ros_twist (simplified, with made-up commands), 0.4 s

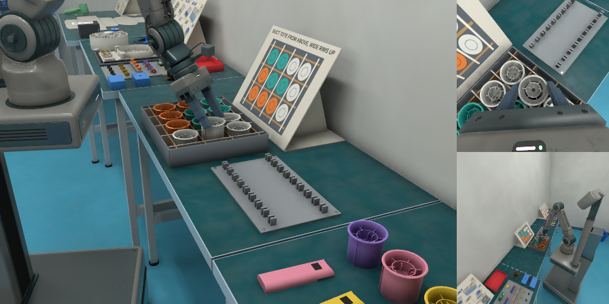R 486 -103 848, 46 -26 -85, -50 -87 0, 61. Base. Camera 423 -1113 1236, 9 90 -43, 99 -10 -1

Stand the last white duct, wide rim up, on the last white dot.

twist: {linear: {x: 0.000, y: 0.000, z: -0.048}, angular: {x: 0.00, y: 0.00, z: 0.00}}
gripper: {position: 0.050}
cmd_vel: {linear: {x: 0.000, y: 0.000}, angular: {z: 0.000}}
